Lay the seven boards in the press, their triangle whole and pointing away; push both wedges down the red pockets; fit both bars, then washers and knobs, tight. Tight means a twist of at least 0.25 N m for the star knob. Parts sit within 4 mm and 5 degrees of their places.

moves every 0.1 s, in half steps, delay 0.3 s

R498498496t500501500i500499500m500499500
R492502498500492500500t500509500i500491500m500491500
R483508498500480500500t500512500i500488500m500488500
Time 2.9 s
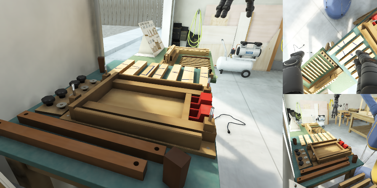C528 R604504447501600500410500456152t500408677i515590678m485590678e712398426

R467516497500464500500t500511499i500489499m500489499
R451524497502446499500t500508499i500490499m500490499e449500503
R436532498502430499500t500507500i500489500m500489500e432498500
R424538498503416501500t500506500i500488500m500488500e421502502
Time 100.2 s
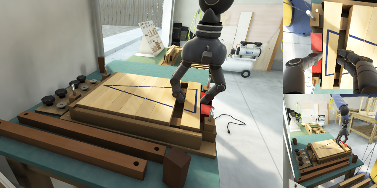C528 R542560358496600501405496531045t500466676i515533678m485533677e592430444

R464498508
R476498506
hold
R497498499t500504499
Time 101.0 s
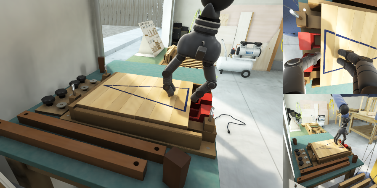C528 R535557360484599505406483531049t500462677i515533678m485533677e594429445

R503498496t500503499
R509496495t500506499i500497500m500497500
R511492494502500499500t500505499
R506486494500500496500i500497500m500497500
R502478495497498490500t500499501i500501501m500501501
R498472492497492486500
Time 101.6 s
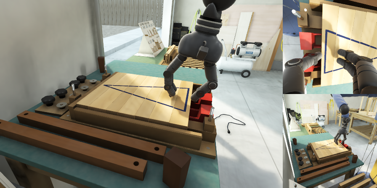C528 R536557360484599505406483531044t500466676i515532678m485532677e594429445

R495470487496480484500
R494470481496466484500i500501500m500501500e475472491
R492474473499452485500
R488482465501436490500
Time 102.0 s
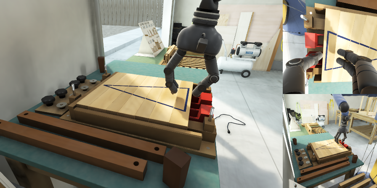C528 R536553359490599503405489528043t500466676i515532678m485532678e592425444

R487488459502422495500
R490492456501414497500
R488494452500410500500e453484471
R488496452500408500500e452478469
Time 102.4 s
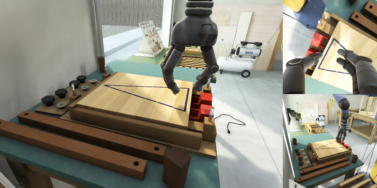C528 R534548353500600500401500484044t500466677i515533678m485532678e583420440

R489494454500408500500e456488469
R488494452500408500500e460490472
R486494453500410500500e462492473
R486496453500410500500e461492469
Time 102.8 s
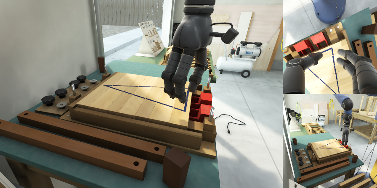C528 R531547343500600501435501424044t500466677i515533678m485532678e572416433

R489496454500408500500e463492470
R488492452500408500500e463484470
R489496451500410500500e460486465
R488494452500408500500e462486464
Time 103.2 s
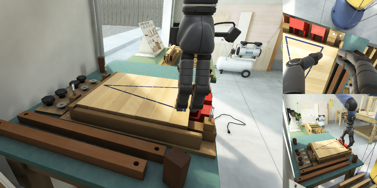C528 R529547334500600500491500400044t500466677i515533678m485532678e562414426

R488496452500408500500e464488463
R488496452500408500500e466490462
R486492453500410500500e466484462
R488494452500408500500e466482462
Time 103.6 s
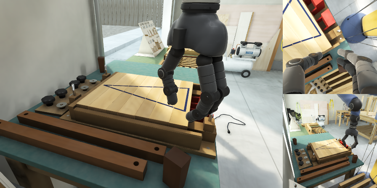C528 R526546324500600500559500419044t500466677i515533678m485532678e552410417

R488494452500408500500
R488498452500410500500
R489496454500412500500
R488498457501418502500e472484456
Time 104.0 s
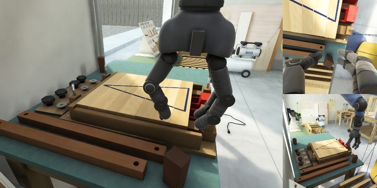C528 R523545313500600500599500487044t500466677i515533678m485532678e543406406

R489502463501430502500e476486463
R493508470500446500500e482496471
R497512477500460500500
R500514487500476500500
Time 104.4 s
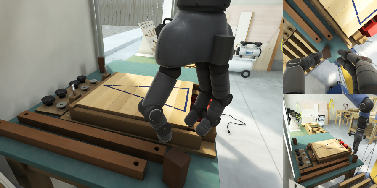C528 R520545303500600501587500550044t500466677i515533678m485532678e535403395

R499510494498488501500
R500510496
R501506497
hold
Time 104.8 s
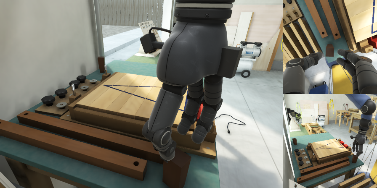C528 R519548300500600501571500571044t500466677i515533678m485532678e531403390

hold
hold
hold
hold
R501508497502500499500
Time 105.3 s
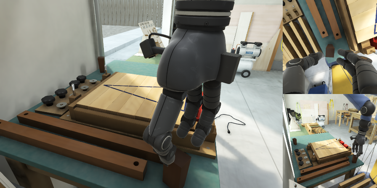C528 R519549300500600500570500571044t500466677i515533678m485532678e531404390

R501516497
R501524497
R501528497
R501526497
R501520497
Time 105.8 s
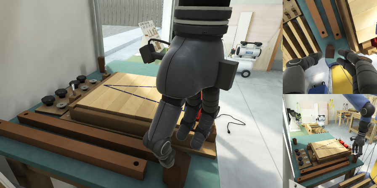C528 R519552300500600501570500571044t500466677i515533678m485532678e531406389

hold
R501502497
hold
hold
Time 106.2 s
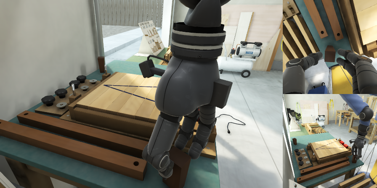C528 R519558299500600500570500571044t500466677i515533678m485532678e530411389

Rt500505500i500495500m500496500
Rt500512500i500487500m500488500
Rt500512500m500488500
Rt500501500i500499500m500499500
Rt500506497i500496498m500496498
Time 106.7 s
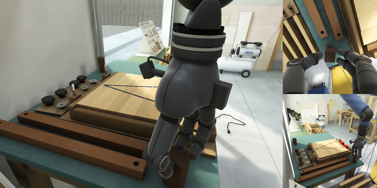C528 R519558299500600500570500571039t500469677i515530678m485531678e530411389

Rt500515494i500489496m500490496
Rt500522491i500483494m500484494
Ri500483494
Rt500521492i500482494m500483495
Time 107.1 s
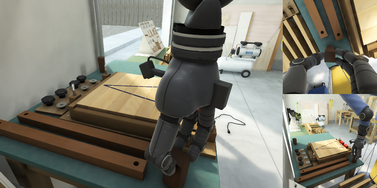C528 R519558299500600500570500571027t500475676i515525678m485525678e530411389

Rt500520492
hold
hold
R501496497
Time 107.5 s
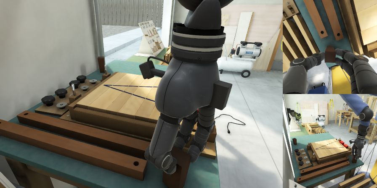C528 R519558299500600500570500571025t500476676i515524678m485524678e530411389

R501486497
R502470499
R505454504500504500500
R507444512500510500500e519456522
R517442527500522500500e532454542
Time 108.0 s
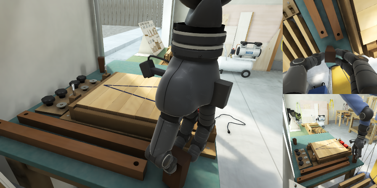C528 R519557299500600500570500571025t500476676i515524678m485524678e530411389

R526442545498532501500e548460560
R537454564498544501500e564470581
R543464584498558501500e580478593
R551476595499566503500e593488600
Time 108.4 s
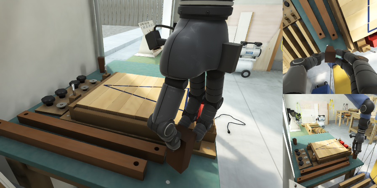C528 R521545303500600500576500564025t500476676i515524678m485524678e534401394

R554482600499570503500e603494599
R551486595499566503500e601496586
R548492585501562502500e592498573
R539500568501550502500e575504555
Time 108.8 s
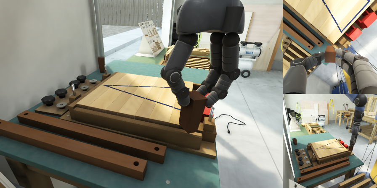C528 R529538319498600499594502534025t500476676i515524678m485524678e551396414

R529506550503538501500
R517508532503524501500
R510510518502512499500
R506510506502506499500
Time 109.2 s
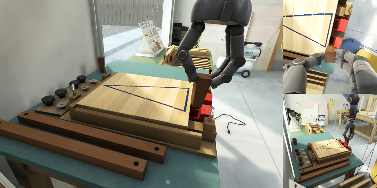C528 R541536342495600500598505481025t500476676i515524678m485524678e571395431

R502508499
hold
R501498497
hold
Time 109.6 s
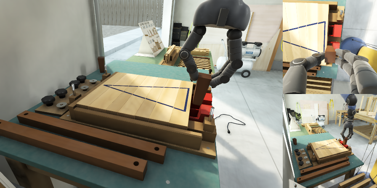C528 R543539347495600502595505468025t500476676i515524678m485524678e576397434

hold
hold
R497518499498498496500
R496536500499498494500
R496544500
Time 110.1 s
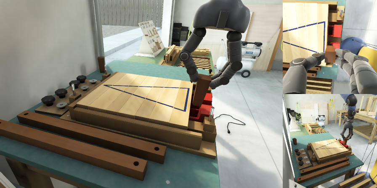C528 R543539347495600502595506468025t500476676i515524678m485524678e576398434

R496544497e493536499
R496540497500500500500
R499534498
R502526499
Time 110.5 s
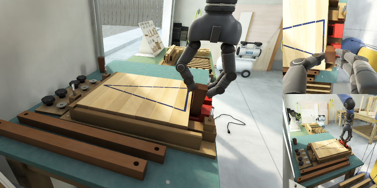C528 R543546348498600501595502469025t500476676i515524678m485524678e574404434

R501518497
R499508498
R501506497
hold
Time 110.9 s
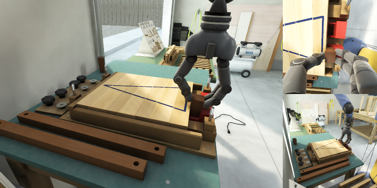C528 R542555348498600501595502469025t500476676i515524678m485524678e573410433

hold
R501502497t500510497i500491497m500491497
R501498497t500501500i500499500m500499500
R500498496t500499500i500501500m500501500
R500496496t500498500i500503500m500503500
R501490497t500497500i500504500m500504500
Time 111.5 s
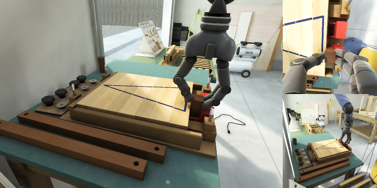C528 R542555348498600501595502469025t500476676i515524678m485524678e573411434

R501480497t500493500i500507500m500507500
R496472502499500498500
R491466509498498496500
R481466524498496496500t500498500e524464510
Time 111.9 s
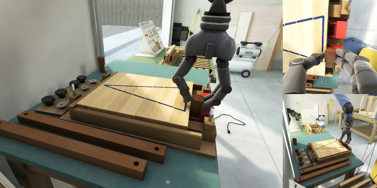C528 R542555348498600501595502469031t500473676i515527678m485527678e573410434

R468468538499496498500e530464513
R454474554499494498500
R441484568499492498500
R432490580500490500500e526486511
